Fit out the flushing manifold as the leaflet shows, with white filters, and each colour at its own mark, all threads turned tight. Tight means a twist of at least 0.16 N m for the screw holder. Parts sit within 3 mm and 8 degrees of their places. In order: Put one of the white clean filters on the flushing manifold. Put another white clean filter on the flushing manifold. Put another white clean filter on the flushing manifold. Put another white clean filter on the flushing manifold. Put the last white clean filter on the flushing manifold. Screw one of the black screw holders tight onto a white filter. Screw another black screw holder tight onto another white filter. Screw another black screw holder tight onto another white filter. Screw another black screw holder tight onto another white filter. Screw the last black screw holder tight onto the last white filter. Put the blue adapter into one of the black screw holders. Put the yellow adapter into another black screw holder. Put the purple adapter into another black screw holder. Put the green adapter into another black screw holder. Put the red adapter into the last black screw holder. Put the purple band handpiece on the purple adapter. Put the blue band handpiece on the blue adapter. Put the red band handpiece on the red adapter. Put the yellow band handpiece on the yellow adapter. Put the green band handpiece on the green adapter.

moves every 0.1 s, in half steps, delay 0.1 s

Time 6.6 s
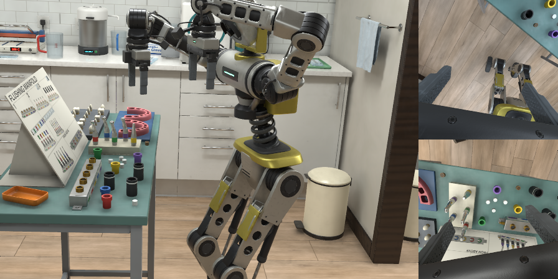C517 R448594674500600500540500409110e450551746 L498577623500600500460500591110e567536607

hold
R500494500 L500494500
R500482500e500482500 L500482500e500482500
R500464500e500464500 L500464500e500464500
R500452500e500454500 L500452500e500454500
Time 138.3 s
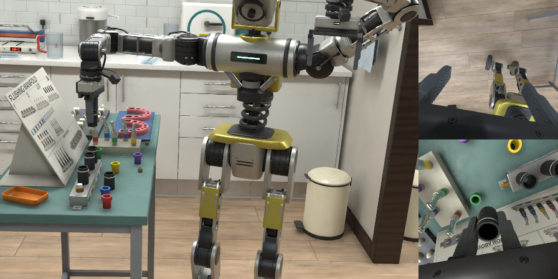C517 R414619664500600501494501400029e414566738 L585559614500600500404500527110e641519657

R512512393499408502500
R513514391499408502500
R513516391499406502500e505506395
R512520393499406502500e514504393
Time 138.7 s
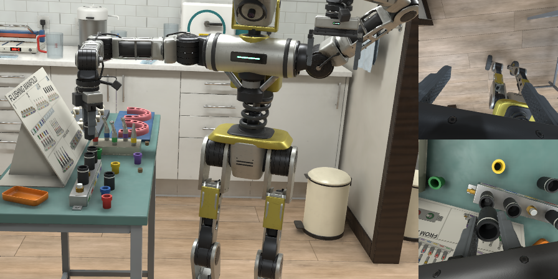C517 R416622640500600500560500420029e411569715 L585559614500600500404500527110e641519657

R510524397499410502500
R512532414498424499500
R510538434498442499500
R503540463499466502500
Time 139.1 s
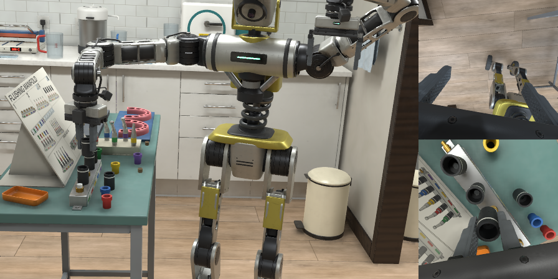C517 R419628620501600501595499470029e415571693 L585559614500600500404500527110e641519657

R499536489
R499522502
hold
hold
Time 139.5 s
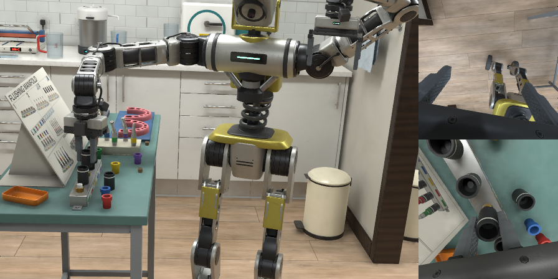C517 R419634617500600500598500480029e417573688 L585559614500600500404500527110e641519657

R500500500
hold
R498506499
R498514499
R498516499
R500514500
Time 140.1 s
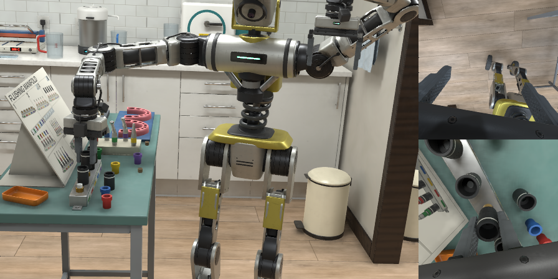C517 R419636616500600500598500479029e417574688 L585559614500600500404500527110e641519657

R500508500
R500504500
hold
hold
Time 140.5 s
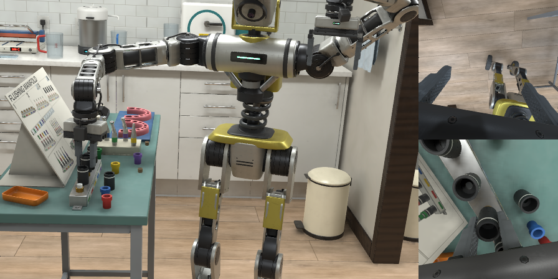C517 R419638616500600500598500479029e418575688 L585559614500600500404500527110e641519657

R500500500
R500502500
R500506500
R500510500
R500512500
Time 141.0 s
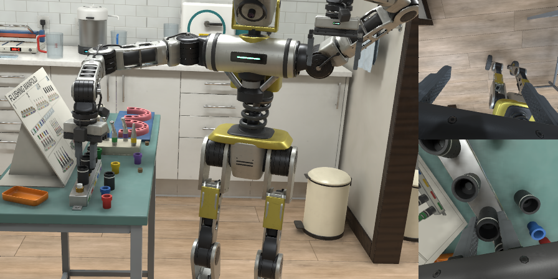C517 R419639616500600500598500479029e418575688 L585559614500600500404500527110e641519657

R500512500
hold
R500504500
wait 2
R500504500500548500500
